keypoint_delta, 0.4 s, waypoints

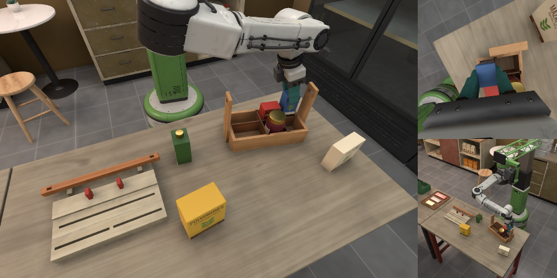R 261 442 578, 27 96 5, 17 0 -99, 38. Base. Camera 571, -1 75 66, 100 1 0

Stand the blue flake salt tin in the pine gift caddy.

R499539500507501462494501536 B500500500
